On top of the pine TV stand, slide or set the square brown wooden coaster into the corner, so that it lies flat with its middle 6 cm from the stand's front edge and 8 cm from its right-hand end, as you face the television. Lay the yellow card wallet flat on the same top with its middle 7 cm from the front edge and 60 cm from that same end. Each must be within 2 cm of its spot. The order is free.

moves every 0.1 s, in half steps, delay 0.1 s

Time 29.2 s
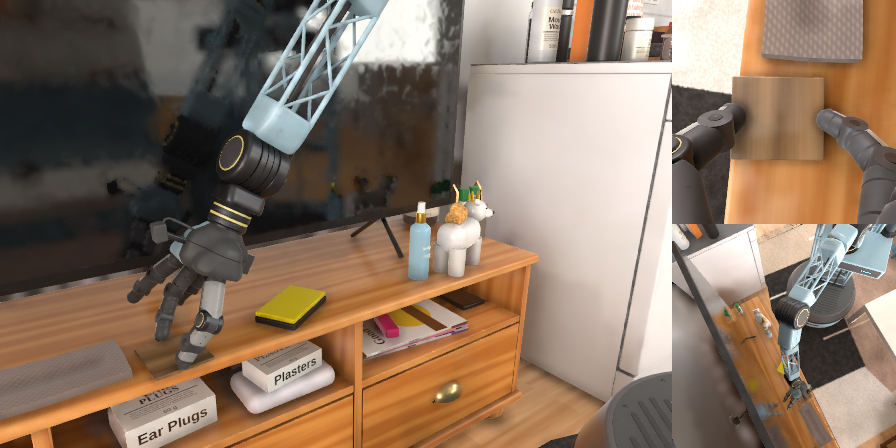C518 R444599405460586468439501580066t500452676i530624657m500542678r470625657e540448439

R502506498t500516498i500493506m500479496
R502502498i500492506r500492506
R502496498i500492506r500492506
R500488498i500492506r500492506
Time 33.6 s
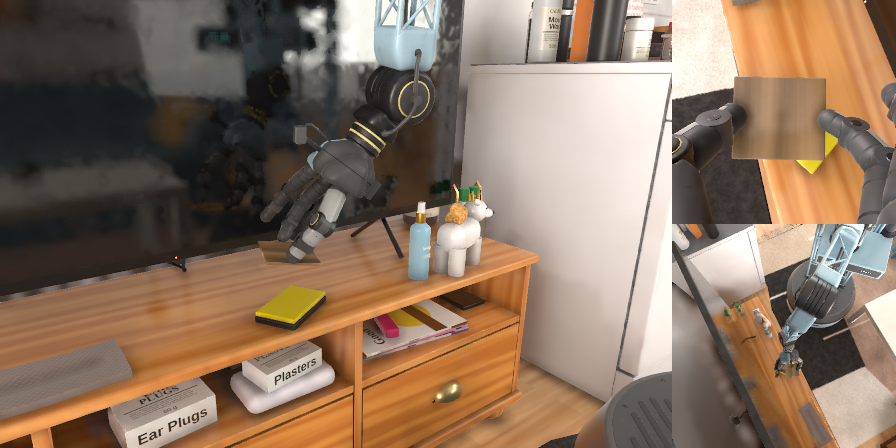C518 R487568433440579485475499597067t500453677i530594676m500543678r470595677e541403421

R584464556497516508500
R584464556497516506500e537460542
R586468556497518506500e541462549
R586470560497518506500e541466549
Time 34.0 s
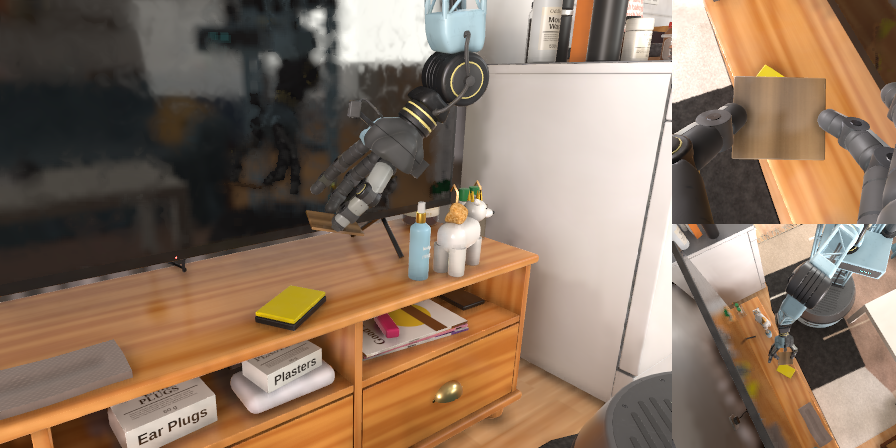C518 R506560445434575492487500599067t500453677i530594676m500543678r470595677e547396429

R586472558498516504500
R586474560498516504500
R586478560498518504500
R586482560498518502500
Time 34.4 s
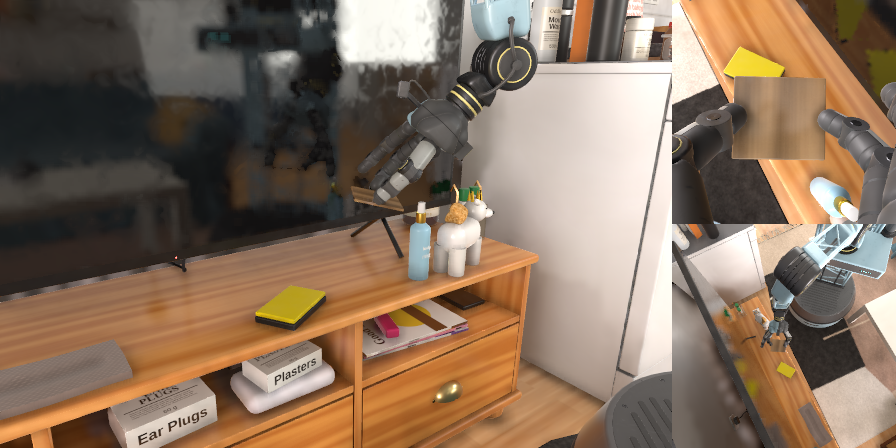C518 R524553457431573499500501600067t500453677i530594676m500543678r470595677e555391439

R586484560498518500500
R588486560498518500500
R588492560498516500500
R590496562498516498500e523496527
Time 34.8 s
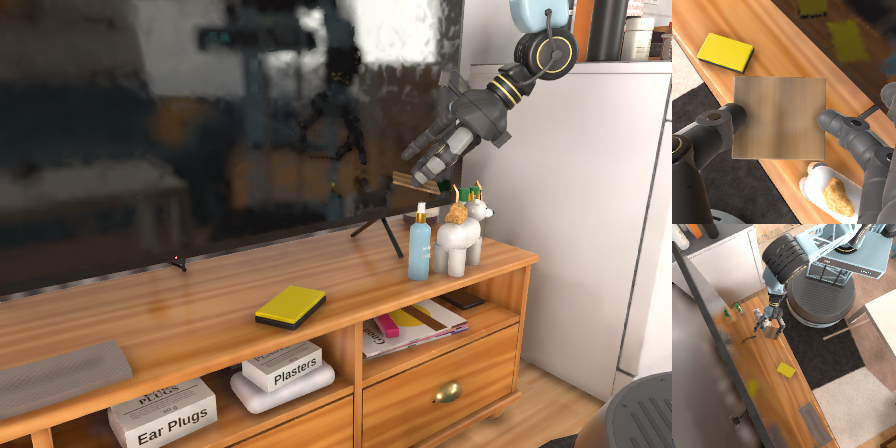C518 R543549470431572508514503599067t500453677i530594676m500543678r470595677e563388449

R590498562498518496500e505506511
R588502558498516496500e492514503
R588506560499516494500e493522507
R586510560499516494500e491528509
